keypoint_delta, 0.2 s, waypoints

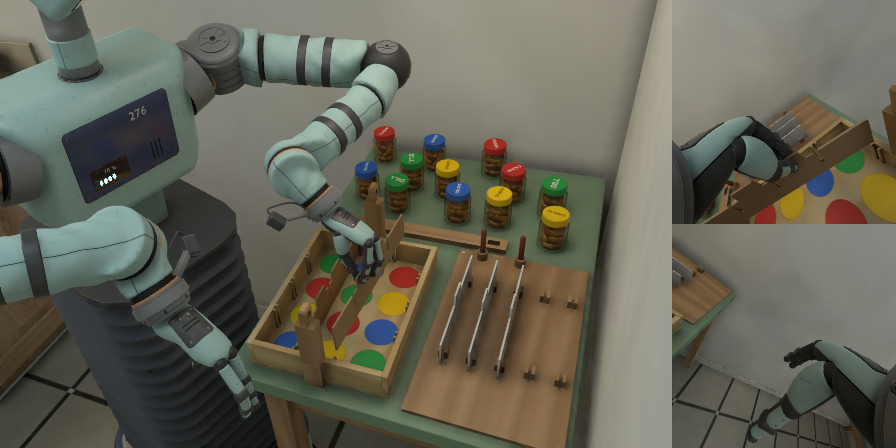R -189 586 452, 0 100 0, 75 1 -66, 81, tips 13 -10 103, 18 89 104, 3 90 105. L -21 669 711, 5 98 -20, -93 12 34, 0, tips 13 -33 104, 18 -43 105, 4 -45 105. Base. Camera 1624, -6 62 78, 100 9 0

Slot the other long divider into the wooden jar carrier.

R500500500500500500500500500 L496506497497501507498502509t502490497i499507498m500502499 B500500500
